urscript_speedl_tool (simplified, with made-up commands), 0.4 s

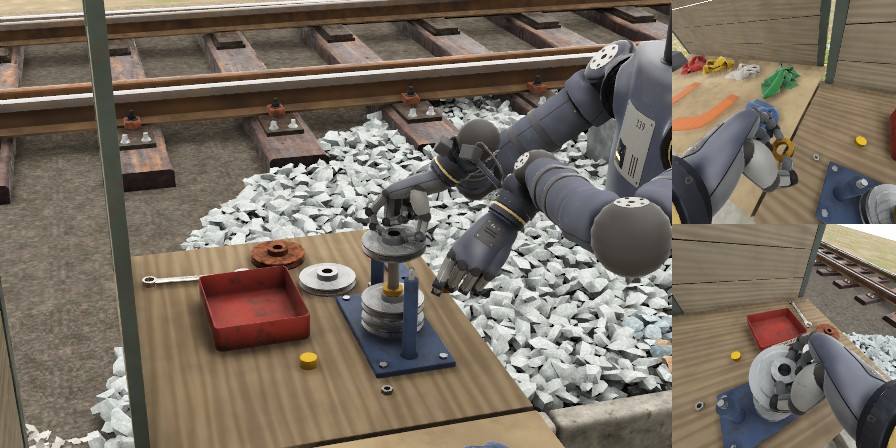R 95 745 1526, -22 90 -38, -86 0 51, 21, tips 18 23 108, 17 73 108, 6 45 63, -10 43 55, -22 42 50. L 159 728 1326, -38 90 22, 50 0 87, 18, tips 17 -24 107, 17 -68 108, 6 -45 63, -10 -43 56, -22 -42 51. Base. Camera 929, 0 42 91, 100 1 0

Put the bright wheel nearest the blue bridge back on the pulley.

right: speedl(in_tool([-0.025, -0.001, 0.055, 0.00, 0.00, 0.00]), a=5)
right: rq_move(239)
right: set_thumb([-0.003, 0.000, -0.002])
right: set_index([0.000, 0.000, 0.004])
right: set_middle([0.000, 0.000, 0.000])
right: set_ring([0.000, 0.000, 0.000])
right: set_little([0.000, 0.000, 0.000])
left: speedl(in_tool([0.000, 0.000, 0.000, 0.00, 0.00, 0.00]), a=5)
left: rq_move(247)
left: set_thumb([0.000, 0.000, 0.000])
left: set_index([0.000, 0.000, 0.000])
left: set_middle([0.000, 0.000, 0.000])
left: set_ring([0.000, 0.000, 0.000])
left: set_little([0.000, 0.000, 0.000])
set_base([0.000, 0.000, 0.000])
